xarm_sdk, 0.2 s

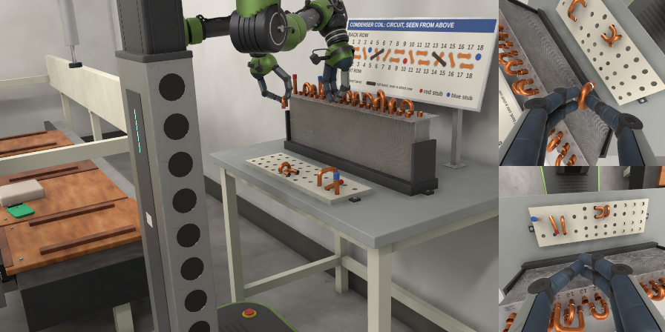R 357 -96 253, 1 19 -98, -1 98 19, 0, tips 0 -5 145, 12 4 146, -12 4 146. L 334 146 229, 38 -37 -85, -61 59 -53, 7, tips 0 12 145, 12 -11 146, -12 -12 146. Base. Camera -520 -1291 522, 43 86 -29, 88 -46 -7
right.set_servo_cartesian([356.8, -95.7, 253.0, 169.3, 0.6, -179.7])
right.set_gripper_position(0)
right.move_thumb(0.0, -5.2, 144.9)
right.move_index(11.5, 4.1, 145.9)
right.move_middle(-11.5, 3.9, 146.2)
left.set_servo_cartesian([334.2, 146.2, 228.9, -148.2, -0.1, -134.2])
left.set_gripper_position(45)
left.move_thumb(0.0, 12.3, 144.8)
left.move_index(11.5, -11.3, 146.3)
left.move_middle(-11.5, -11.5, 146.5)
base.move(0.0, 0.0, 0.0)

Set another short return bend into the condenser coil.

right.set_servo_cartesian([356.8, -95.5, 252.9, 169.3, 0.5, -179.7])
right.move_thumb(0.0, -7.2, 144.9)
right.move_index(11.5, 7.1, 145.9)
right.move_middle(-11.5, 5.9, 146.2)
left.set_servo_cartesian([337.3, 149.3, 245.5, -148.2, -0.1, -133.2])
left.set_gripper_position(0)
left.move_thumb(0.0, 2.9, 140.8)
left.move_index(11.5, -3.9, 143.1)
left.move_middle(-11.5, -4.4, 143.3)
base.move(0.0, -0.1, 0.0)
